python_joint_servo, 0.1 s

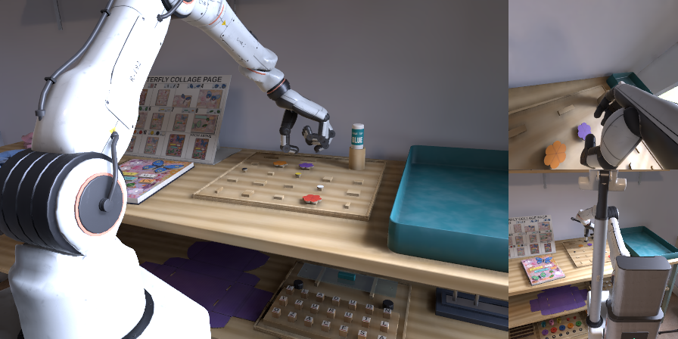R joints -20 36 79 -58 61 66, 768 148 53, 0 0 -100, 77 -64 0, 25, tips 23 34 155, 24 99 156, 9 62 106, -14 57 94, -30 56 84. Torso joints 401. Base. Camera -88 -465 353, 69 66 -31, 68 -73 -4
arm.servo_j([-0.350, 0.632, 1.377, -1.005, 1.065, 1.148])
arm.gripper.move(0.025)
arm.move_thumb(0.023, 0.034, 0.155)
arm.move_index(0.024, 0.099, 0.156)
arm.move_middle(0.009, 0.062, 0.106)
arm.move_ring(-0.014, 0.057, 0.094)
arm.move_little(-0.030, 0.056, 0.084)
torso.move(0.401)
base.move(0.000, 0.000, 0.000)

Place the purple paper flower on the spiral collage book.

arm.servo_j([-0.352, 0.631, 1.380, -1.011, 1.062, 1.158])
arm.move_thumb(0.023, 0.034, 0.156)
arm.move_index(0.023, 0.099, 0.157)
arm.move_middle(0.009, 0.062, 0.105)
arm.move_ring(-0.014, 0.057, 0.093)
